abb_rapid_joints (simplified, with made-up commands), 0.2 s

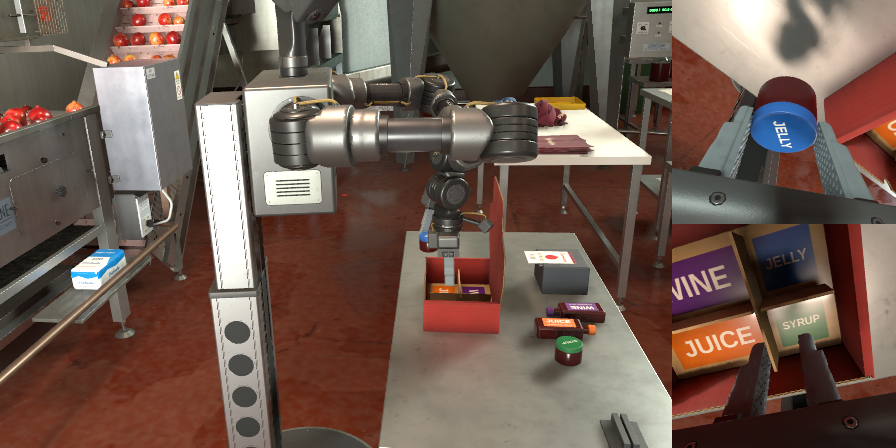R joints 92 13 -114 125 -70 -13 30, 383 -113 102, 4 0 -100, -18 -98 -1, 25. L joints 88 25 -106 115 -69 9 21, 373 141 110, -31 -11 -94, 37 -93 -2, 51. Torso joints 804. Base. Camera 148 -1401 705, -1 94 -34, 100 0 -4
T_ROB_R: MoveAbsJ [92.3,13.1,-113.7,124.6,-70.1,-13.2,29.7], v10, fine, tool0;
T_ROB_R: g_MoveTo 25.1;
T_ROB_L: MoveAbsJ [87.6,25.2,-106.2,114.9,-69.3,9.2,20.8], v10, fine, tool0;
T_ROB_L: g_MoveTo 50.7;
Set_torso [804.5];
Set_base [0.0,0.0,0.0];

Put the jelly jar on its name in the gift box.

T_ROB_R: MoveAbsJ [93.9,21.0,-115.6,133.0,-71.5,-19.6,30.3], v300, fine, tool0;
T_ROB_R: g_MoveTo 37.0;
T_ROB_L: MoveAbsJ [90.2,23.2,-102.7,117.3,-69.4,7.5,41.8], v200, fine, tool0;
T_ROB_L: g_MoveTo 40.8;
